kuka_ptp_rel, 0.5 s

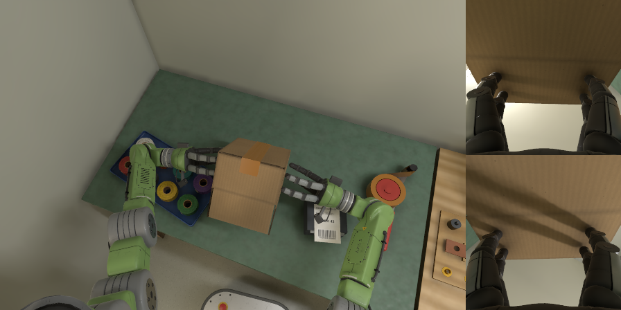R joints 13 3 27 53 133 -113 -97, 540 -47 1051, 20 98 10, -60 4 80, 126, tips 18 -74 146, 18 75 146, -18 72 147, -18 -72 147. L joints 25 23 30 15 145 -144 -91, 549 160 1051, 10 -99 11, 60 -3 -80, 126, tips 18 74 146, 18 -75 146, -18 -71 148, -18 74 147. Torso joints 815. Base. Camera 196 -19 1901, 40 16 -90, 23 -97 -6

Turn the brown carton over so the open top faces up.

R: PTP_REL {A1 -0.20, A2 -9.61, A3 3.57, A4 7.41, A5 -10.13, A6 14.21, A7 23.41}
R: SET_index({index_x 0.0, index_y -1.8, index_z 0.0})
L: PTP_REL {A1 1.07, A2 -9.53, A3 9.47, A4 1.47, A5 -11.07, A6 12.81, A7 20.63}
L: SET_index({index_x 0.0, index_y 1.2, index_z 1.2})
L: SET_middle({middle_x 0.0, middle_y -0.9, middle_z 0.4})
SET_torso({t1 -3.3})
